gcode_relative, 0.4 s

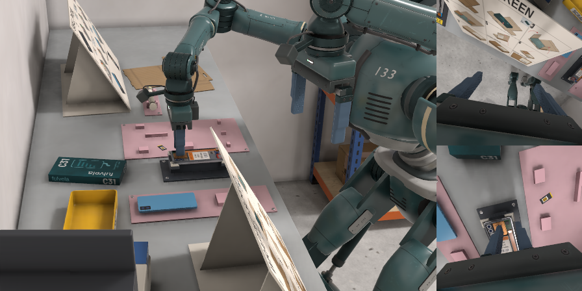R 486 -212 835, 0 -1 -100, -27 -96 1, 27. L 441 273 1113, 0 0 -100, 0 -100 0, 110. Base. Camera 1015 1062 1570, -39 -79 -47, -90 43 2

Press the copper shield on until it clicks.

T1 G91 G1 X0.0 Y-0.3 Z-5.6 A-0.2 B0.3 C0.0 S27.2
